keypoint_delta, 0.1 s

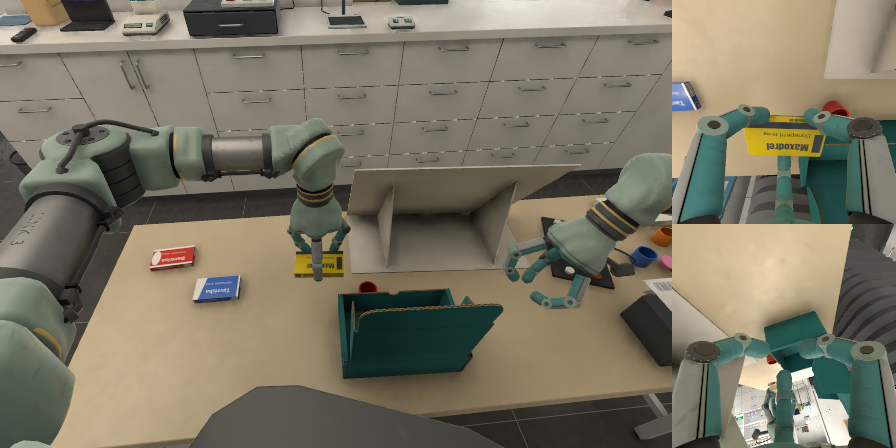R 324 484 321, -49 86 -11, -57 -42 -71, 36, tips 0 -26 133, 23 13 132, -22 13 132. L -36 510 410, 0 100 -4, 85 2 53, 58, tips 0 34 145, 27 -11 144, -41 -23 147. Base. Camera 623, 0 72 70, 100 0 0

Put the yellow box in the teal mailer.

R500500500503502503498498497t500499500i500500500m500500500 L551489465487499493513500508t500494499i491497498m522515495 B500500500
